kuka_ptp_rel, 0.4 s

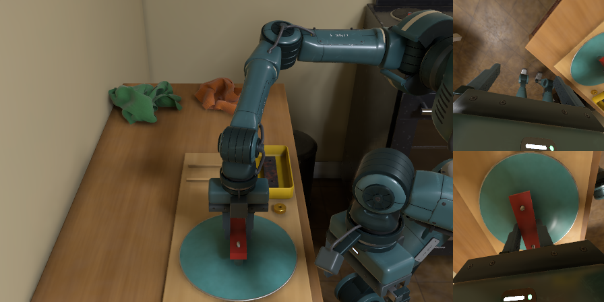R joints 97 24 -109 76 -80 76 -14, 545 -130 71, 0 0 -100, -89 45 0, 31. L joints 99 36 -88 86 -83 97 -129, 514 174 193, 0 0 -100, 0 -100 0, 110. Torso joints 348. Base. Camera 874 495 752, -36 -74 -57, -90 44 -1

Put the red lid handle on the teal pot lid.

R: PTP_REL {A1 -0.88, A2 -0.05, A3 -0.30, A4 -0.05, A5 -0.57, A6 -0.85, A7 0.12}
R: GRIP(23.0)
L: PTP_REL {A1 -0.01, A2 -0.04, A3 -0.01, A4 -0.07, A5 -0.01, A6 0.00, A7 -0.03}
